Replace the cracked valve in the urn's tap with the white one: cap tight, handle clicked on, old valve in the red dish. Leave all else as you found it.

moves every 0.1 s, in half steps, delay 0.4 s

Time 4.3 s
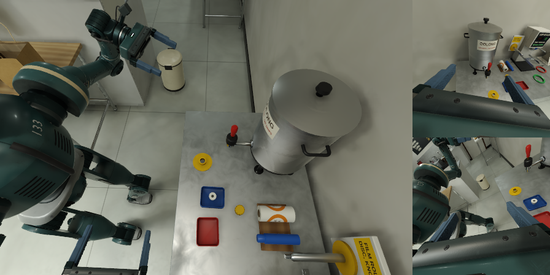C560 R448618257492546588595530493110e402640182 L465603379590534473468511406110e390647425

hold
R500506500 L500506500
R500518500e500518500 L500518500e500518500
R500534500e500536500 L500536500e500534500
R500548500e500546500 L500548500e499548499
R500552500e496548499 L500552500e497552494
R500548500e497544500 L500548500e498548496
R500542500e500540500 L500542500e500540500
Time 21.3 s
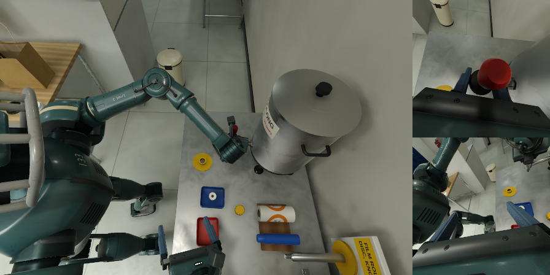C560 R481637263466546582593530521110e459659177 L522672349509574567599501485043e460609359

hold
L500500500500500500500
hold
hold
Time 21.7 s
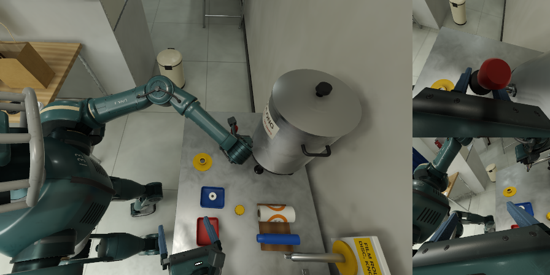C560 R481637263466546582593530521110e459659177 L522672349501574567600501498043e462612354

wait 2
L500498500499500499514
L500498500499502499500
L499500499499504499500
L501500499500510500500
L504500498500526500500
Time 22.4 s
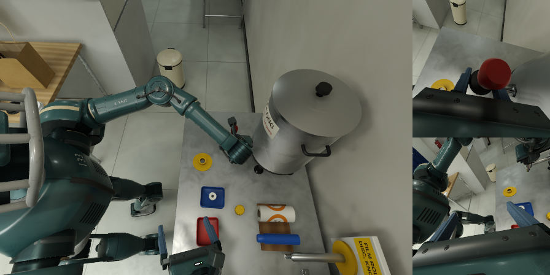C560 R481637263466546582593530521110e459659177 L522672349501574567600501498047e462612354

L508500497500546500500
L513500498500576500500
L517500494499600499500
L515500490499610499500
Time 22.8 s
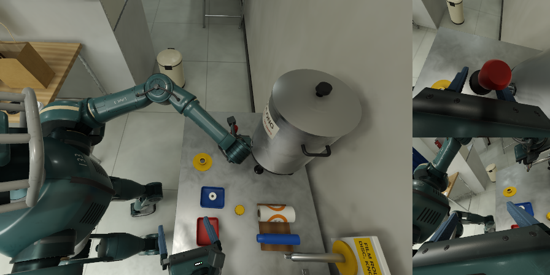C560 R481637263466546582593530521110e459659177 L522671349505574567600500493057e461611355

L512500484500612500500e437484602
L509500481500614500500e431496600
L505500480500612500500e429508593
L501500484501596499500e441514571
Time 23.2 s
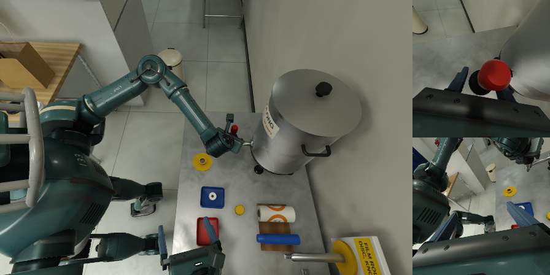C560 R481637263466546582593530521110e459659177 L525672348541574552578500438057e455606368

L500500486500578500500e457506545
L500498486500568500500e470502529
L500498489499562499500e478510523
L500500492499558499500e484534526
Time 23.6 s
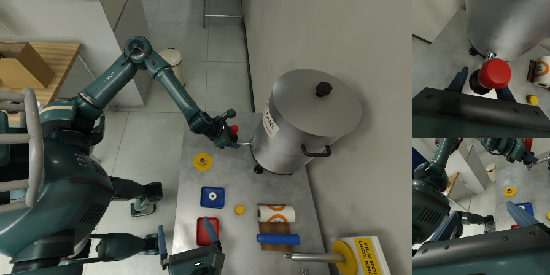C560 R481637263466546582593530521110e459659177 L526672344567575503503501400057e438605392

L498500493501556499500e488560530
L496500493501558499500e494576527
L493500493501562499500e505582515
L491502492501570499500e514582502
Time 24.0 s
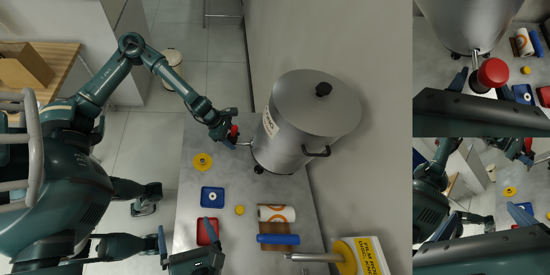C560 R481637263467546582593530521110e459659177 L526672342561575472459499409057e433608397

L488502492501576499500e529580486
L487500490500586500500e546564463
L484500493500596500500
L484500493501594499500
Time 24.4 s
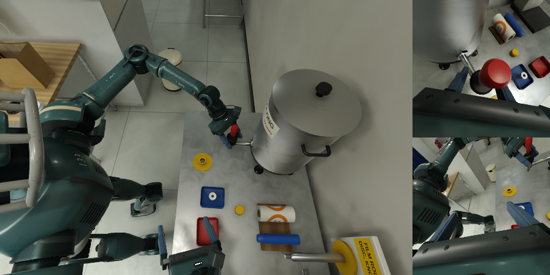C560 R481637263467546582593530521110e459659177 L525672341546575452428500431057e433620401

L486500498501578499500
L489500500500554500500
L494498503500526500500
hold
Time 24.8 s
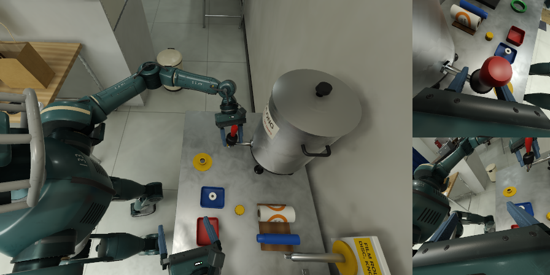C560 R481637263467546582593530521110e459660177 L522672339503574433400500495057e446634390

L501500501
hold
hold
L500500500500498500460
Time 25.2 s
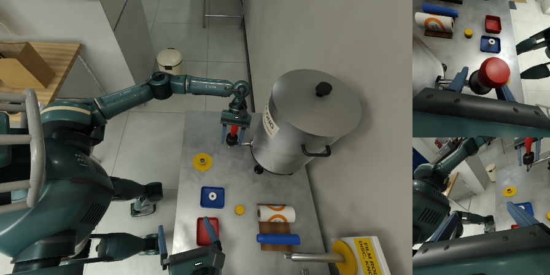C560 R481637263466546582593530521110e459660177 L520672339487574434402500519057e453633381

L500500500500498500460
L500500500500496500460
L501500501500490500460
L504500501500474500490
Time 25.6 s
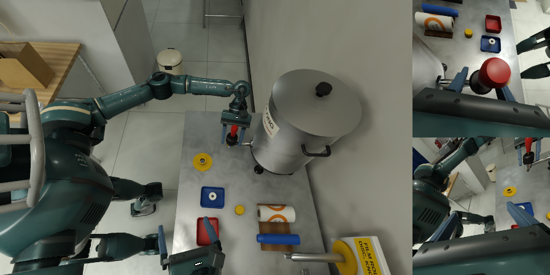C560 R481637263466546582593530521110e459660177 L521672339487574434402500519057e453633381

L507500501500454500490
L514500502500426500490
L517500505500406500500
Re499500501 L516498507500406500500e434460561
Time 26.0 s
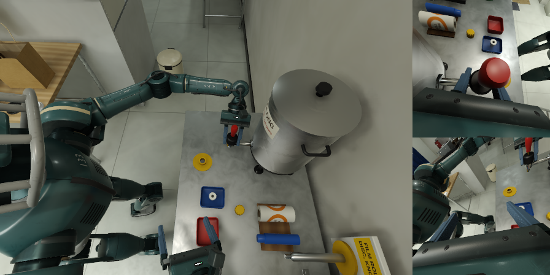C560 R481637263466546582593530521110e459660177 L521672339493574433400500510043e450634385

L514498508500418500500e454436537
L510498510500428500500e469424518
L509498508500432500500e483430503
L507500510500436500500
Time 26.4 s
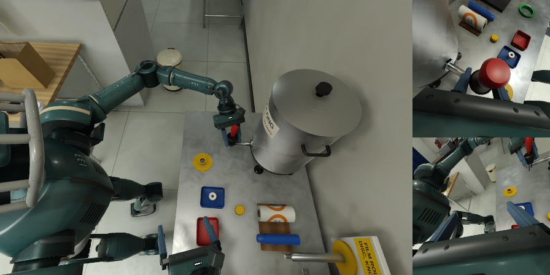C560 R481637263466546582593530521110e459660177 L524672339527574439409500459043e440634396

L506500508500438500500
L505500510499438501500e512454478
L503500511499434501500e520462473
L502500513499428501500e529474467
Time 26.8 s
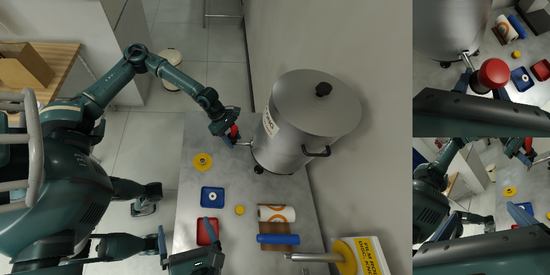C560 R481637263467546582593530521110e459660177 L526672341554575461441500419043e432620401

L500500514499422501500e538484459
L499500516499410501500e553486440
L495500517499396501500e566486419
L492500517497388500500e571496405
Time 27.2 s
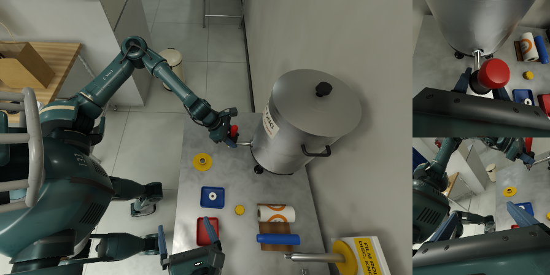C560 R481637263466546582593530521110e459660177 L527672344567574494490501401043e436609395

L488500516497384500500e568504396
L486502515497384500500
L483502512499386499500
L485502508499408499500
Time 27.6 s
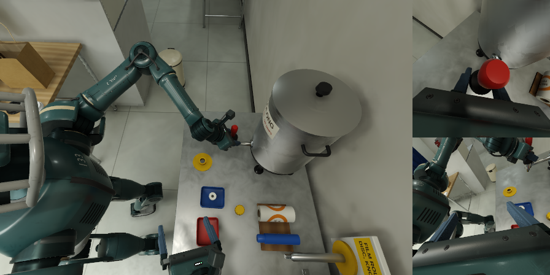C560 R481637263466546582593530521110e459660177 L526671347558574533549501413043e445607385

L489502503499434499500
L493502502499464499500
L496502502499486499500
hold
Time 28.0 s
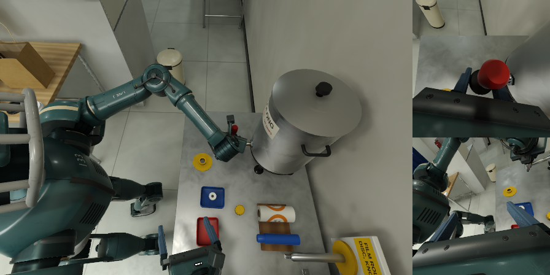C560 R481637263466546582593530521110e459660177 L522671349512574566598500482043e460612360

hold
L500500500500500500500
hold
hold
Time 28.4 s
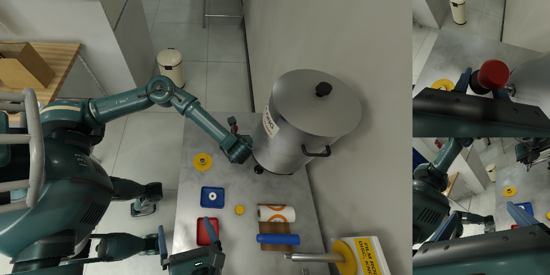C560 R481637263466546582593530521110e459660177 L522671349501574567600500498043e462614356

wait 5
L500500500500502500514
L500502500499502499500
L500502500499504499500
L501500501500510500500
L504500501500526500500
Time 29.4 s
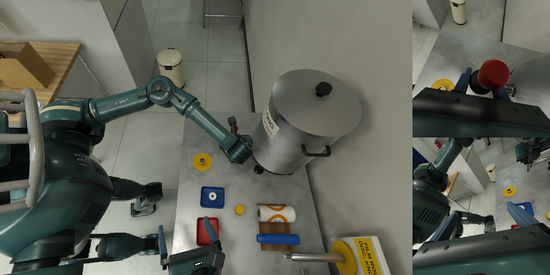C560 R481637263466546582593530521110e459660177 L522671349501574567600500498043e462614356

L508500500500546500500
L513500495500574500500
L515498492500598500500
L515500490500612500500
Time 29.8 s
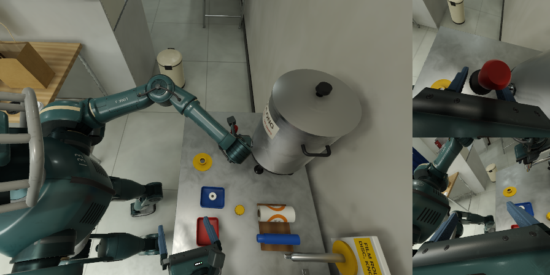C560 R481637263466546582593530521110e459660177 L522671349505574567600500492057e461613359

L514500485500614500500e435488604
L509500481500614500500e428500603
L505498480499612499500e428510591
L502500483499596499500e440514570
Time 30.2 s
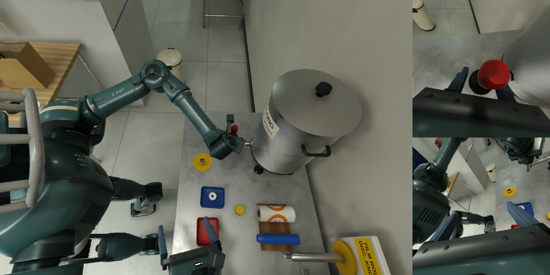C560 R481637263466546582593530521110e459660177 L525671348541574553579500438057e452608375

L500500486500578500500e457506542
L500500486500570500500e470502526
L500500489500566500500
L500498492500562497500
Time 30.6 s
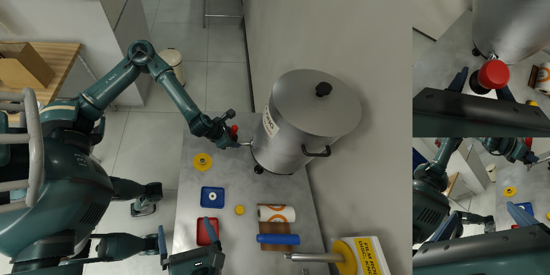C560 R481637263466546582593530521110e459660177 L526671345565575513518500402057e441608391

L497500492501558499500e494554521
L494500492501560499500e498572520
L493502493500566500500e507584510
L490500493500574500500e522586494
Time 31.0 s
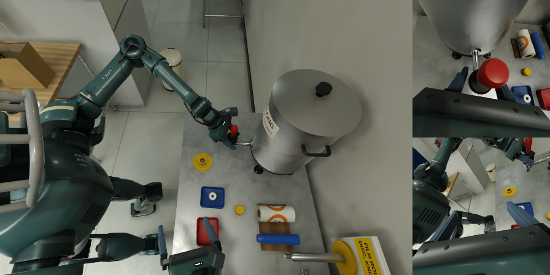C560 R481637263467546582593530521110e459660177 L526672342562575477466500406057e433610398

Re500500500 L488502492501580499500e536574476
L486500492501590499500e557550452
L484500493501596499500e572524430
L486500495499588499500e570504420
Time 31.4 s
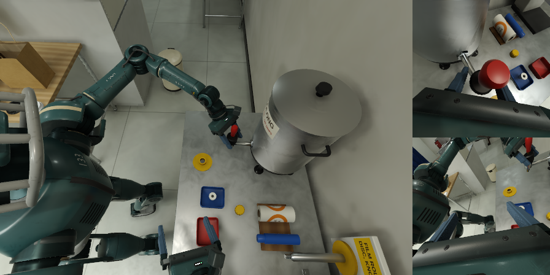C560 R481637263466546582593530521110e459660177 L525671341543575449425499434057e434628401

L487500499500570500500
L492500500501542499500
L496500502501516499500
hold
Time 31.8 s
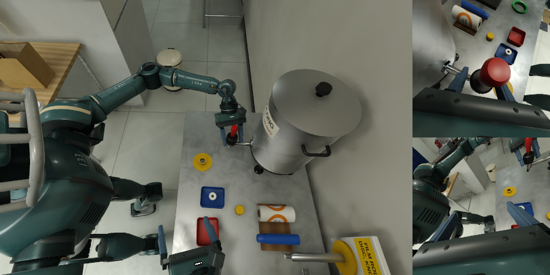C560 R481637263467546582593530521110e459660177 L522671339504574433400500493057e448635388

hold
L500500500501498501460
L500500500500498500460
L501500501500496500460
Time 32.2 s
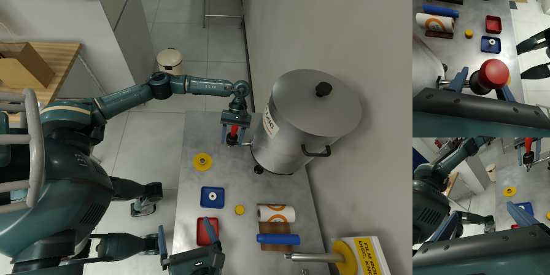C560 R481637263466546582593530521110e459660177 L521671339487574434402500519057e453634381

L503500500500490500460
L504500501500474500490
L508500500500454500490
L514500502500426500490
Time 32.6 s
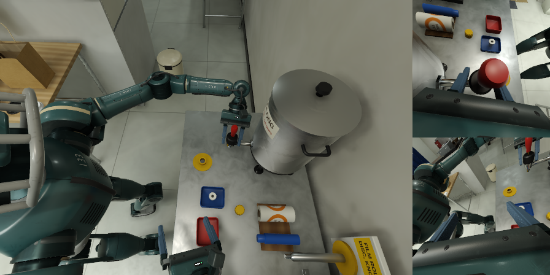C560 R481637263466546582593530521110e459660177 L520671339488574434402500518047e452634382

L517500505500406500500
Re500498500 L517500508500406500500e434472561
L513500510500416500500e450462541
L510500510499422501500e471462522
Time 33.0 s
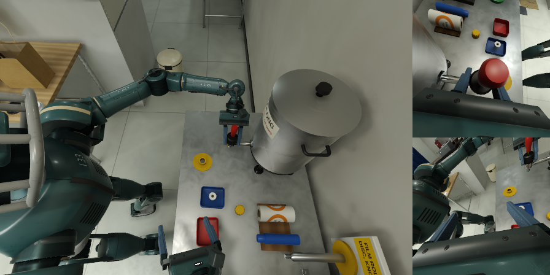C560 R481637263466546582593530521110e459660177 L522671339500574433400500500043e447634388

L509500511499426501500e481460512
L507500510499430501500e493462502
L506500511499430501500e504462493
L503500511499428501500e521472481
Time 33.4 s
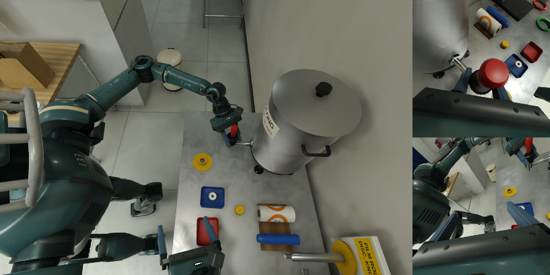C560 R481637263466546582593530521110e459660177 L525671340544574450424501435043e433628402

L502500513499422501500e530480474
L500500514497418500500e541484462
L499500516497408500500
L496500519497394500500
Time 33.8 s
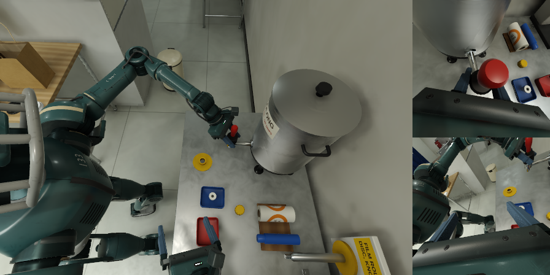C560 R481637263466546582593530521110e459660177 L526671342563574478467501406043e434621400

L493500519497386500500
L489502517497384500500e571500399
L486502515497382500500e562504393
L483502512497386500500e552512395
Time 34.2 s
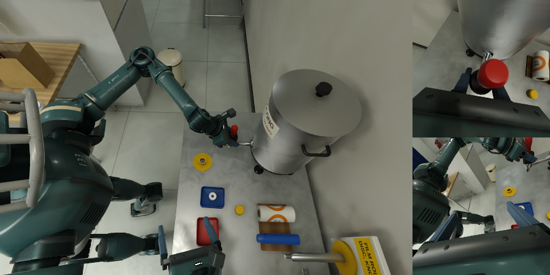C560 R481637263466546582593530521110e459660177 L526671346564574520528501404043e445618389

L485502508497404500500e536504410
L487502505499428499500e522490427
L493502502499460499500e510490457
hold
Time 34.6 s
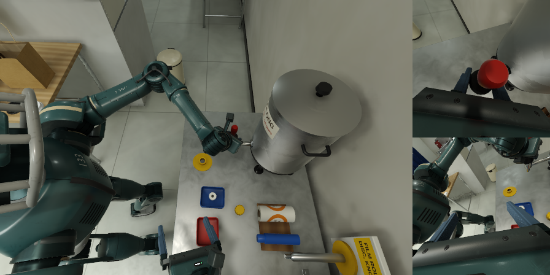C560 R481637263467546582593530521110e459660177 L524671348535574558585501447043e456618373

hold
hold
L499502501499500499514
L500502500499502499500e495490506
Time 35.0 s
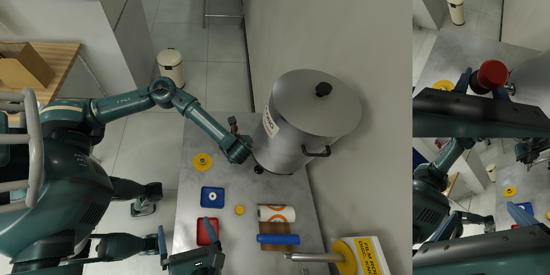C560 R481637263466546582593530521110e459660177 L522671349501574567600501497043e462618357

L501502499499506499500e497486503
L503500497499510499500e495484506
L504500498499526499500
L508500500500546500500
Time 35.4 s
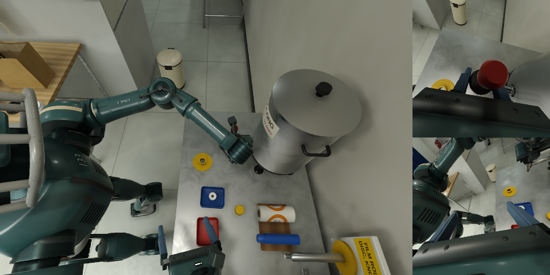C560 R481637263466546582593530521110e459660177 L522671349500574567600501499049e462618357

L513498498500576500500
L515500492500600500500
L515498490500610500500
L514500485500614500500
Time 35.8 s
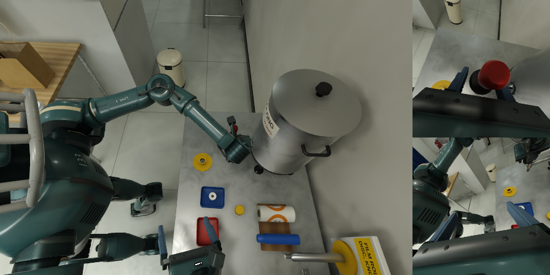C560 R481637263466546582593530521110e459660177 L522671349511574566599500484057e460613362

L509500481500614500500
L505500480500612500500
L504498481499600499500
L501500484499584499500e452512548
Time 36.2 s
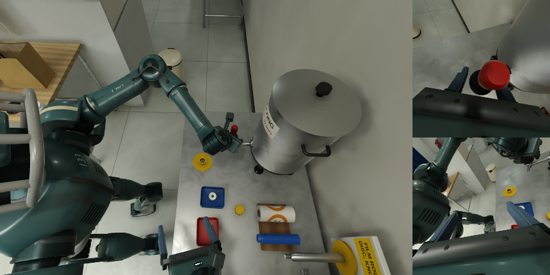C560 R481637263466546582593530521110e459660177 L525671348546574548572500431057e452610376

L500500486500574500500
L497498489501570499500
L497500492501566499500
L497500492501562499500
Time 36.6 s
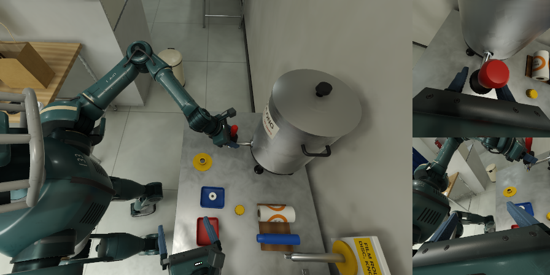C560 R481637263466546582593530521110e459660177 L526671344566575497495500400057e436613397

L495500490500562500500e503558508
L493500490500570500500e513576501
L490502493500578500500e526576486
L486502492501584499500
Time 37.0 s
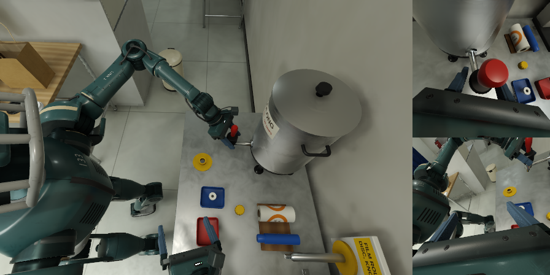C560 R481637263466546582593530521110e459660177 L526671342559575469453500412057e432616400

L483502492501594499500
L484498493500596497500
L486500498499582499500
L489502500500560500500
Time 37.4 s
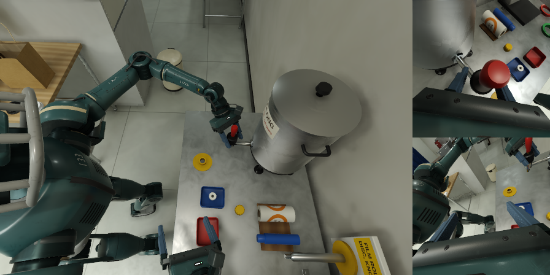C560 R481637263467546582593530521110e459660177 L525671340537575445417500444057e435629400

L493500502503532500500
hold
hold
L501502501500500500500
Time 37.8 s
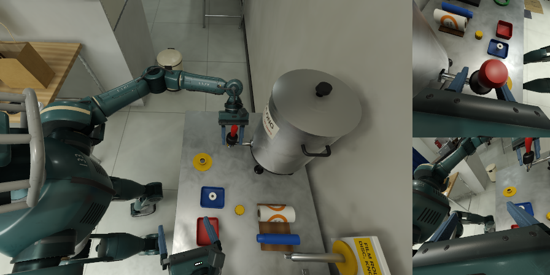C560 R481637263466546582593530521110e459660177 L521671339493574433401500510057e451633383

hold
hold
L500500500500498500460
L500500500500496500460
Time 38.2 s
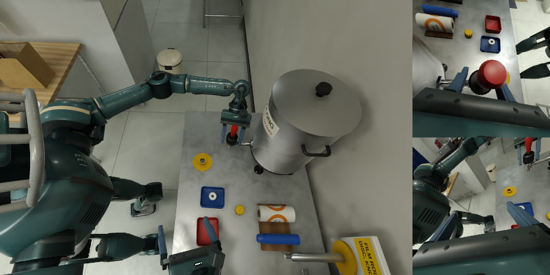C560 R481637263466546582593530521110e459660177 L520671339487574435402500519057e453633381

L500500500500496500460
L501500501500492500460
L504500501500474500490
L508500500500452500490
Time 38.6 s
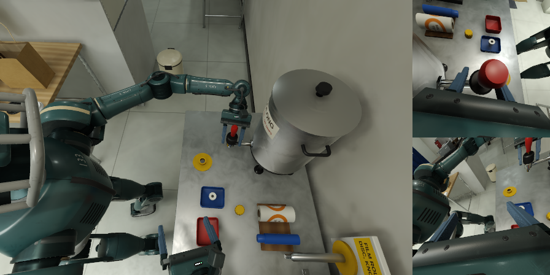C560 R481637263466546582593530521110e459660177 L521671339487574434402500519051e453633381

L514498502500426500490
L517498505500406500500e423486579
Re499498499 L516498507500408500500e435460560
L514498508500418500500e452434537
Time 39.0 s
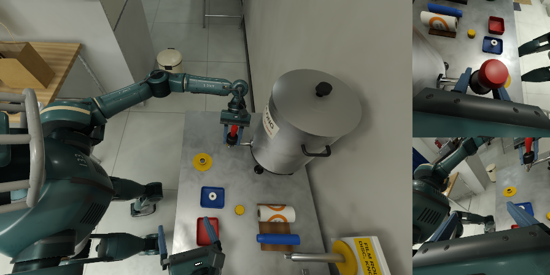C560 R481637263466546582593530521110e459660177 L521671339493574433400500510043e450633385

L512498508500426500500e472424515
L509498508499432501500e483432503
L507498510499436501500e491440495
L506498508499440501500e500444486
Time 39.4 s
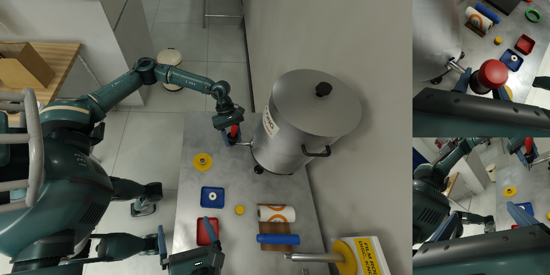C560 R481637263466546582593530521110e459660177 L524671339532575442412500453043e436630399

L503498508499440501500e509452479
L502500510499436501500e518462473
L502500510497430500500
L500498511497426500500
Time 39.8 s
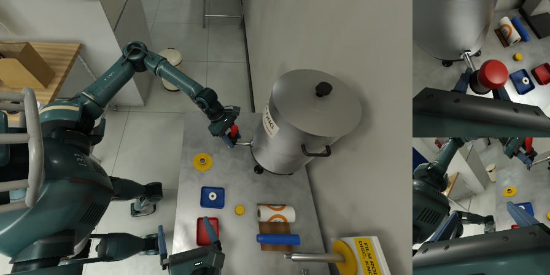C560 R481637263466546582593530521110e459660177 L526671342558575467450501413043e433613399

L499500513497414500500e549484445
L496500516497398500500e563482422
L492500517497388500500e569492406
L489500517497384500500e568506399
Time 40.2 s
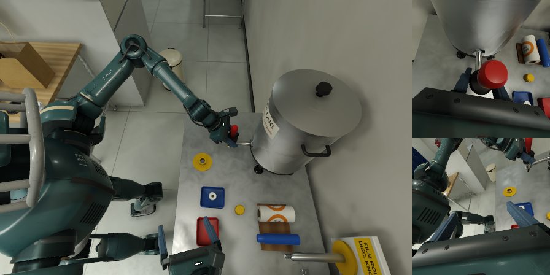C560 R481637263466546582593530521110e459660177 L527671344567574497495501400043e438607393

L486500515497386500500e561520401
L483500512497386500500e554532402
L483502506499402499500
L486502503499426499500
